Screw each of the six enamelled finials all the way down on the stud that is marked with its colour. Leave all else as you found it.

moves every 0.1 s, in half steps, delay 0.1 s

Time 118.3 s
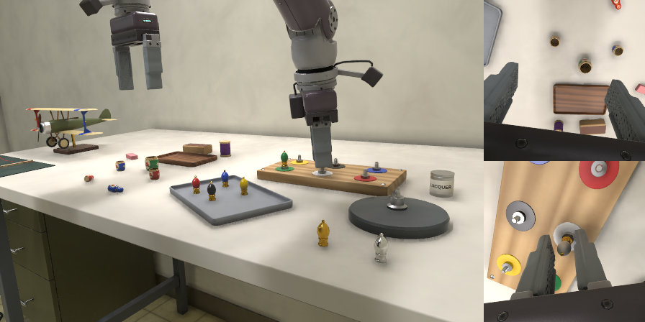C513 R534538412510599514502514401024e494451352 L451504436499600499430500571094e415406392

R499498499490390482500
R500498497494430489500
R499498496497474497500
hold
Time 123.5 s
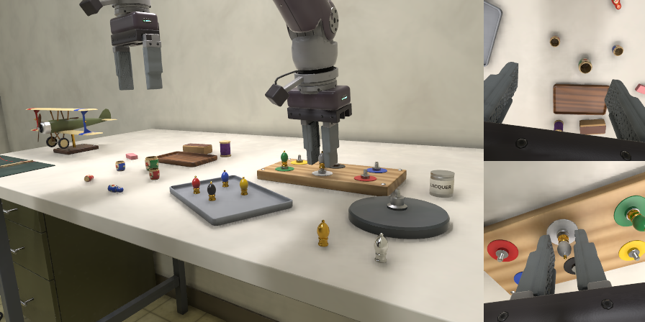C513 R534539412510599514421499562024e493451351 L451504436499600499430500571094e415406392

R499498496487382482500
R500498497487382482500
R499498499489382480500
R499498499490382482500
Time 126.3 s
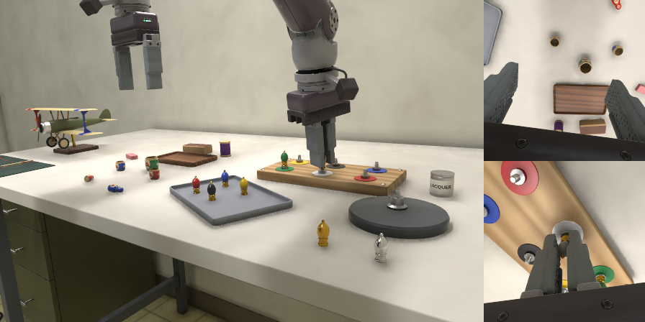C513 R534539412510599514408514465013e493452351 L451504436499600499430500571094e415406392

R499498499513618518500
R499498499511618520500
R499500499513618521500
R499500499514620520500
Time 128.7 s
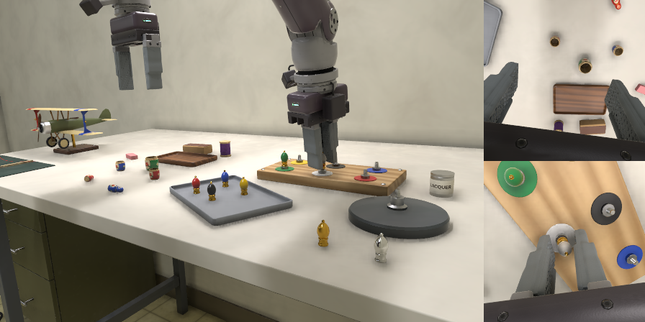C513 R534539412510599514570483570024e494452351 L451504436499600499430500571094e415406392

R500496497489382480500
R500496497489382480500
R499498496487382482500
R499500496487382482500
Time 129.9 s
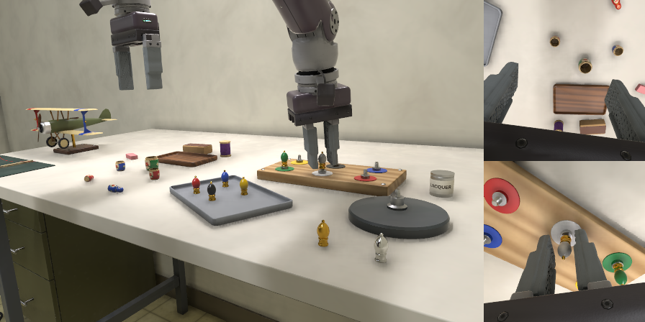C513 R534539412510598514407514467024e493451351 L451504436499600499430500571094e415406392

R499498496487382482500
R500498497489382480500
R499498499490382482500
R499498499489382483500
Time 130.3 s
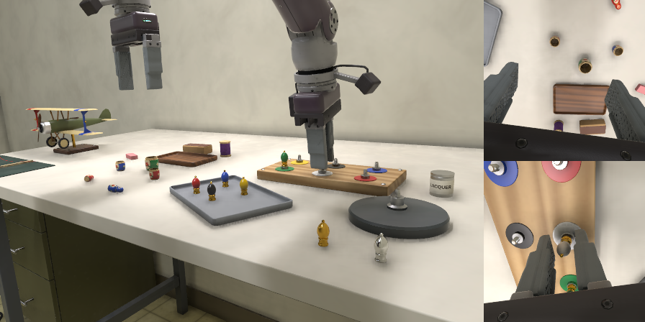C513 R534539412510599514459517410024e493451351 L451504436499600499430500571094e415406392

R500498497489382480500
R500498497489382480500
R499498499489390483500
R499498499493432490500
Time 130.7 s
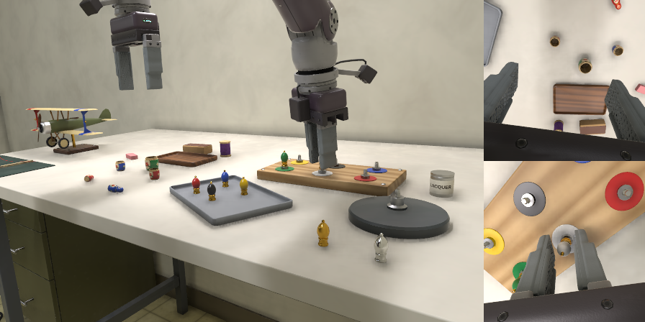C513 R534539412510599514554507416024e493452351 L451504436499600499430500571094e415406392

R499498499499476496500
R500498497501496499500
hold
hold
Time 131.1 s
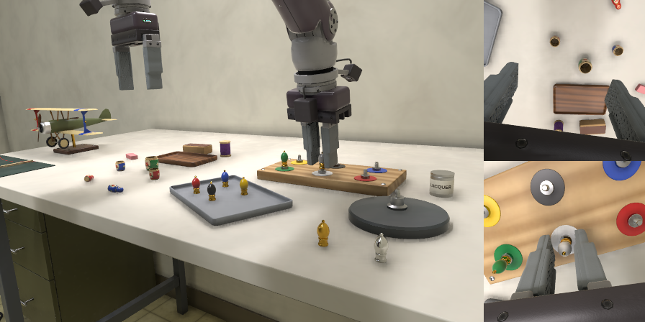C513 R534539412510598515571503429024e493451351 L451504436499600499430500571094e415406392

R497498497501506501476
R497498497501518504500
R497498497506556508500
R499498499510596516500
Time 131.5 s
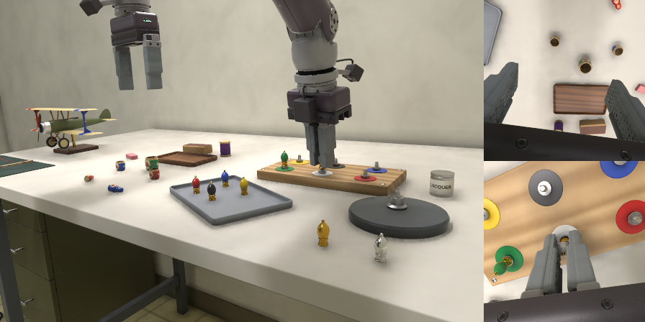C513 R534539412509598515566505425012e494451351 L451504436499600499430500571094e415406392

R499498499513614518500
R500498497513618518500
R499498499513618518500
R499498499514618520500
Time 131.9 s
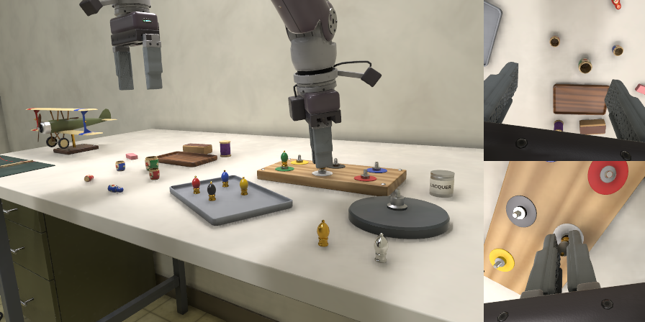C513 R534539412510599513482515403013e493452352 L451504436499600499430500571094e415406392

R499498499516618518500
R499498499516618518500
R499498499514618517500
R499498499514620517500
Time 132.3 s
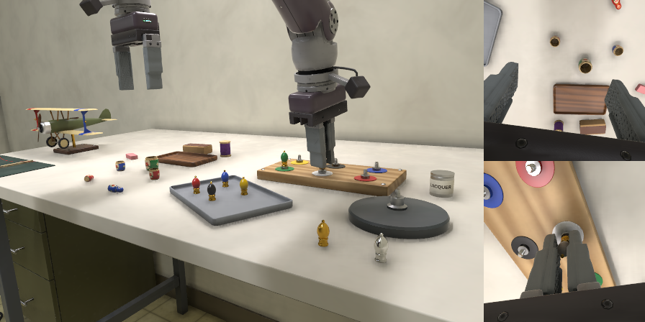C513 R534539412509599514418515445013e494452351 L451504436499600499430500571094e415406392

R499498499514620517500
R499498499513618518500
R497498497511618520500
R497498497514618520500
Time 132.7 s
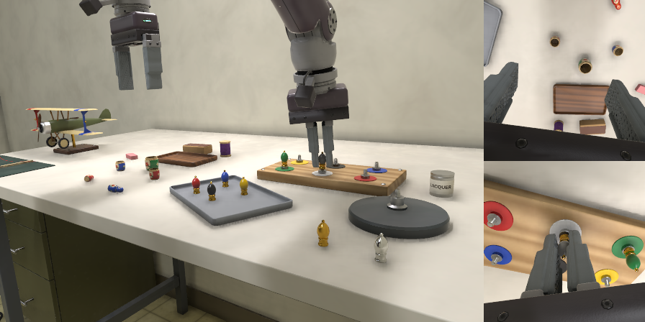C513 R534539412510599514409504541012e493452351 L451504436499600499430500571094e415406392

R497498497514618520500
R497498497514618520500
R497498497514618520500
R499498499514618520500
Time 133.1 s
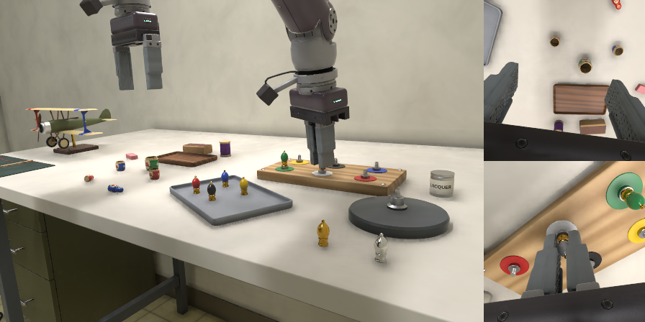C513 R534539412510598514464491593012e493451351 L451504436499600499430500571094e415406392

R499498499514618520500
R499498499514618520500
R499500499516618518500
R499500499514618517500
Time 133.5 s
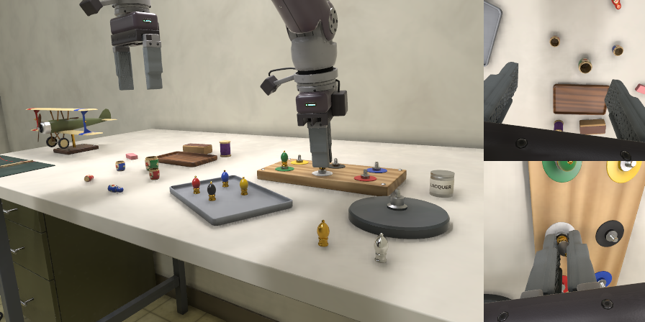C513 R534539412509599513550484585013e493452352 L451504436499600499430500571094e415406392

R499500499514618517500
R499500499514618517500
R499500499513620518500
R497500497511610517500
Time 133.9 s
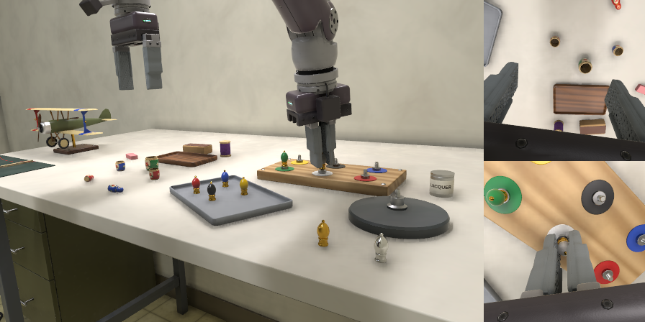C513 R534539412510598514599490502012e493452351 L451504436499600499430500571094e415406392

R497500497507564510500
R497500497501508501512
R497500497496448493500
R500498497490404487500
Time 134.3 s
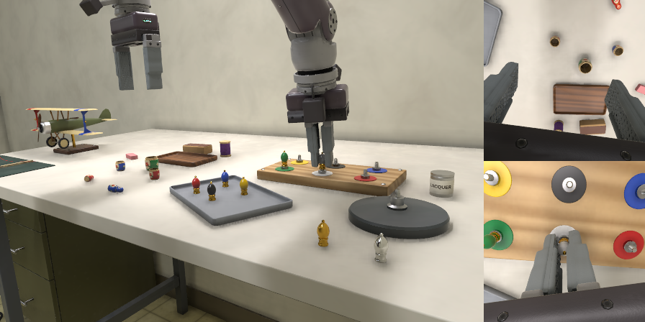C513 R534539412510598514594495466023e493451351 L451504436499600499430500571094e415406392

R500496497489386483500
R500498497489382483500
R499498499487382482500
R499498499489382480500
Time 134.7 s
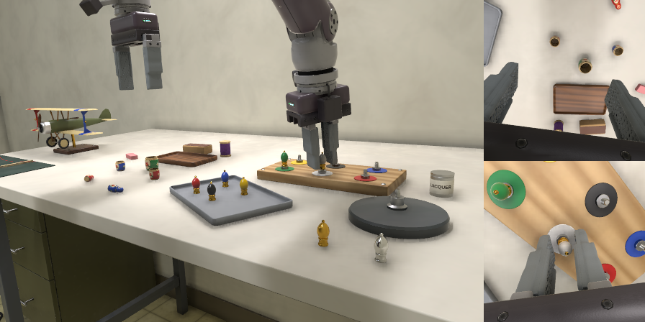C513 R534539412509599514589485542024e493452351 L451504436499600499430500571094e415406392

R499496499490382482500
R500496497489382483500
R500498497487382482500
R500498497487382482500
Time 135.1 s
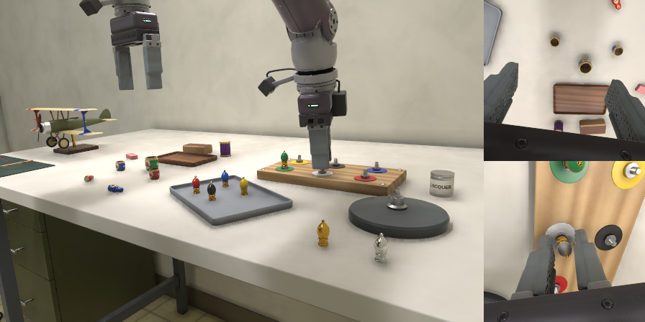C513 R534539412509599514510485598024e493452351 L451504436499600499430500571094e415406392

R499498499487382482500
R499498499487382482500
R499498496489382480500
R499498496490382482500
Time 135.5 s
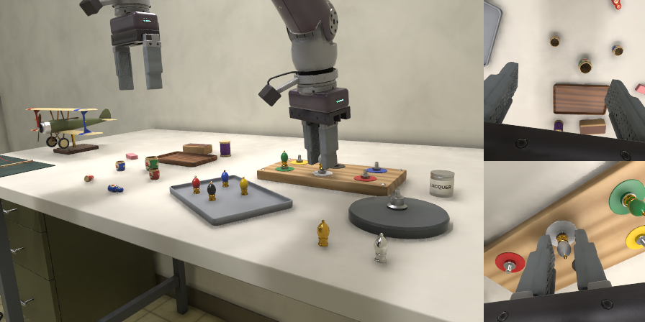C513 R534539412510599514437495578024e493452351 L451504436499600499430500571094e415406392

R500498497487382482500
R499498499487382482500
R499498499487382482500
R500498497489382480500
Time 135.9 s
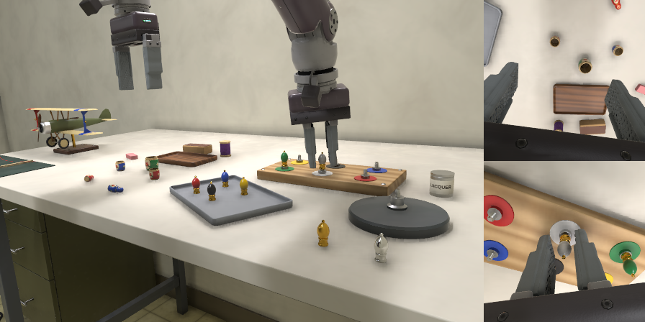C513 R534539412510599514401511489024e493452351 L451504436499600499430500571094e415406392

R500498497489382480500
R499498499487382482500
R497498497487382482500
R499498499487380482500
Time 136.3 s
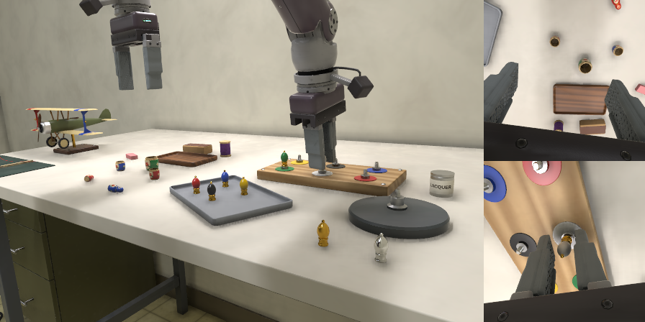C513 R534539412510599514448517416024e493452351 L451504436499600499430500571094e415406392

R500496497490380482500
R500498497490382482500
R500498497489382480500
R497498497489390483500
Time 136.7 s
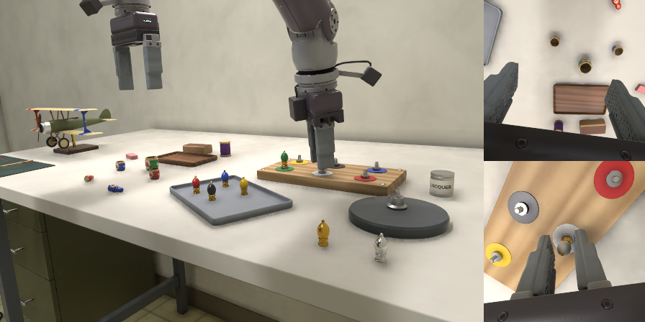C513 R534539412510598515524512404024e494451351 L451504436499600499430500571094e415406392

R499498499493432490500
R500498497499476496500
hold
hold
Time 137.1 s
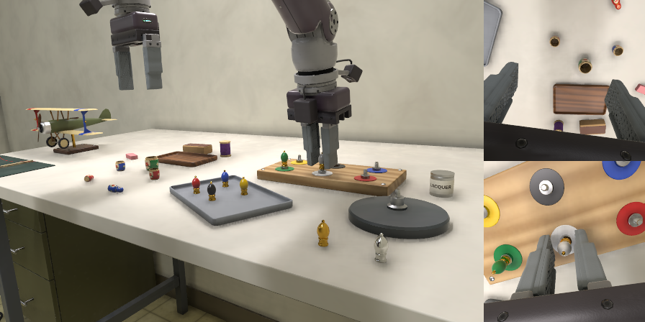C513 R534539412510598514570504429024e493452351 L451504436499600499430500571094e415406392

R499498499500506500476
R499498499501518504500
R499498499506556508500
R499498499510596516500
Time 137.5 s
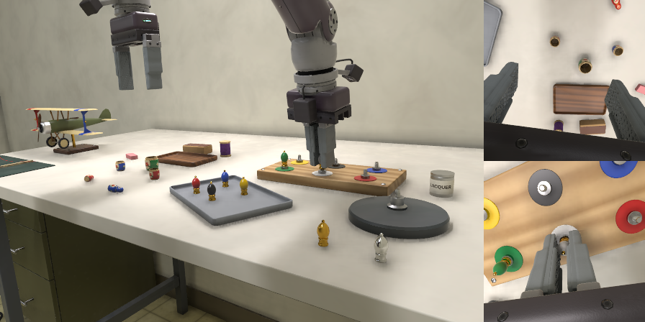C513 R534539412509599514562505422012e493452351 L451504436499600499430500571094e415406392

R499498499513614518500
R499498499513618518500
R499498499513618518500
R499498499514618520500
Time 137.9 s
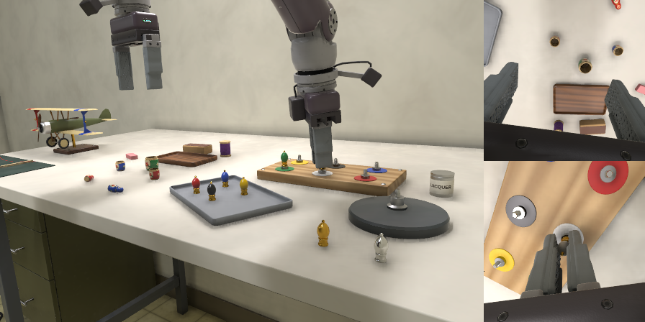C513 R534539412510599513482515403013e493452352 L451504436499600499430500571094e415406392

R499498499516618518500
R499498499514620517500
R499500499514618517500
R499500499514618517500
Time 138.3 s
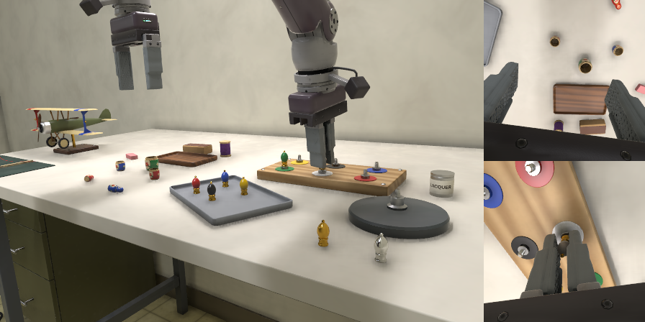C513 R534539412510599514418515445013e493452351 L451504436499600499430500571094e415406392

R499500499513618518500
R499500499513618518500
R497500497513618518500
R497500497514618520500
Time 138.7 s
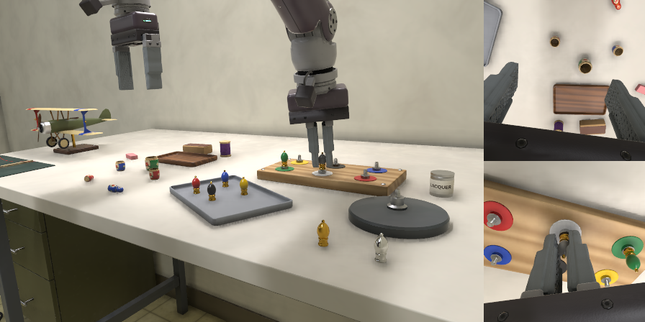C513 R534539412511598514405506531012e493452351 L451504436499600499430500571094e415406392

R497500497513618521500
R497498497513618521500
R499498499514618520500
R499498499513618518500
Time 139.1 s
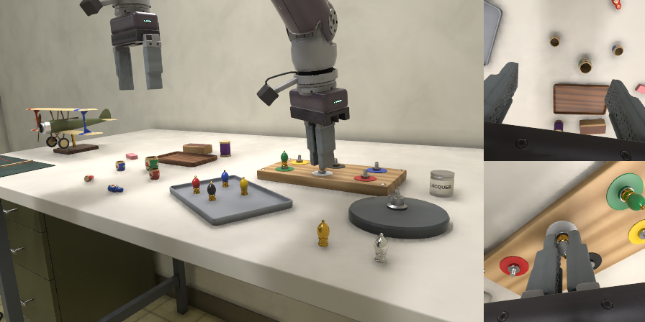C513 R534539412510599514474489596012e493452351 L451504436499600499430500571094e415406392

R499498499513618518500
R499498499516618518500
R499498499517618517500
R499498499516618518500
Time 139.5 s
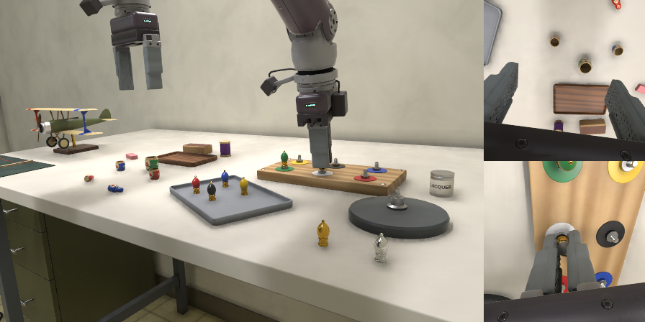C513 R534539412509599513550484585013e493453352 L451504436499600499430500571094e415406392

R499498499514620517500
R499498499514620517500
R499500499514618517500
R499500499511608517500
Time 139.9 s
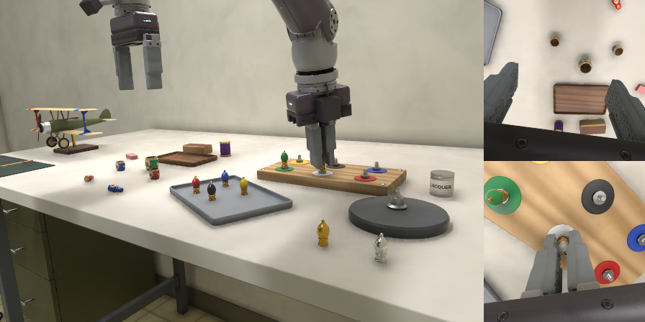C513 R534539412510599514599489513012e493452351 L451504436499600499430500571094e415406392

R499500499507564510500
R499498499501510501512
R499498499496450493500
R500498497491404486500
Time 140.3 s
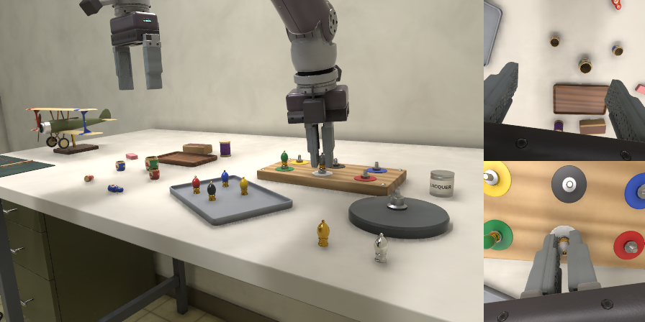C513 R534539412510598514594495466024e493452351 L451504436499600499430500571094e415406392

R500498497489384483500
R499498496487382482500
R497498497487382482500
R499498499487382482500
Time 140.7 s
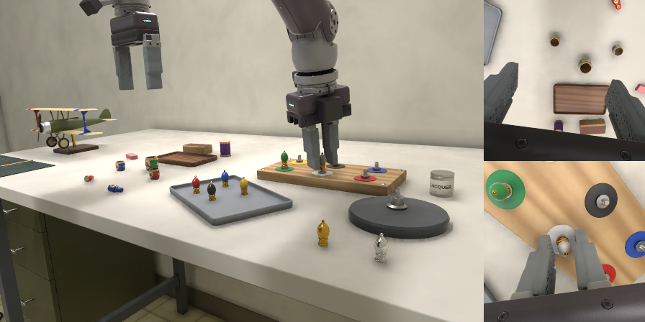C513 R534539412510599514589485542024e493452351 L451504436499600499430500571094e415406392

R499498499489382483500
R500498497489382483500
R500496497489382480500
R500498497489380480500
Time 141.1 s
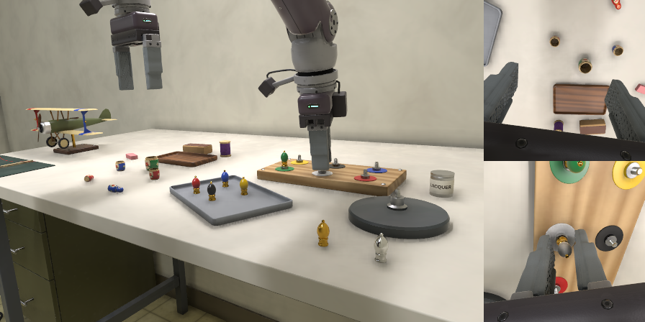C513 R534539412509599514521484596024e493452351 L451504436499600499430500571094e415406392

R499498499487380482500
R499498499487382482500
R499498499487382482500
R499498496487382482500
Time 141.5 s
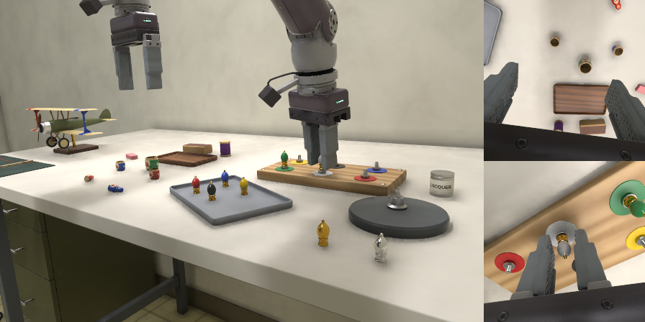C513 R534539412510598514437495577024e493452351 L451504436499600499430500571094e415406392

R499498496489382483500
R500496497489382483500
R500498497489382480500
R499498499489382480500
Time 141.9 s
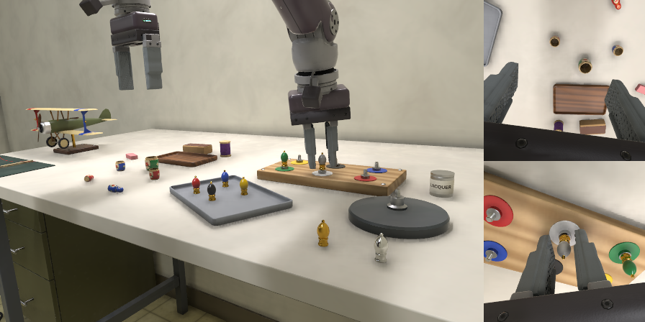C513 R534539412509599514400509500024e494452351 L451504436499600499430500571094e415406392

R499498499489382480500
R499498499487382482500
R500498497487382482500
R500498497489382480500
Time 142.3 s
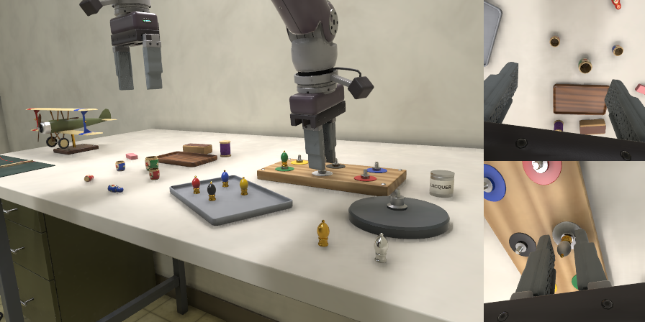C513 R534539412509599514449517416024e493452351 L451504436499600499430500571094e415406392

R500498497490382482500
R497498497489382483500
R497498497487382482500
R499498499490390482500
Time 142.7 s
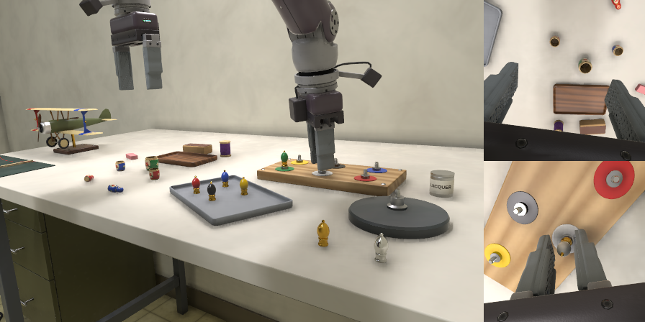C513 R534539412509599514524512404024e494452351 L451504436499600499430500571094e415406392

R500498497494432489500
R500498497499476496500
R499498499500496500500
hold
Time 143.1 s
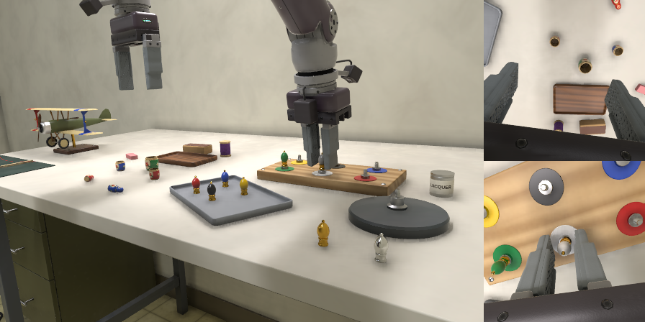C513 R534539412510598514570503429024e493452351 L451504436499600499430500571094e415406392

hold
R500496497500506500476
R500496497501518501500
R500498497506556508500
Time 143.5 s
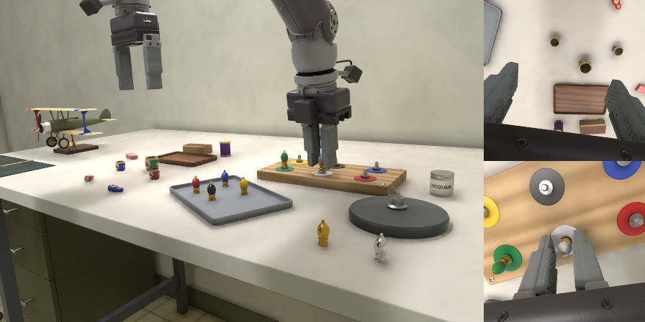C513 R534539412510599514568504427012e493452351 L451504436499600499430500571094e415406392

R500498497511596514500
R500498497513614518500
R500498497513618518500
R499498499513618518500
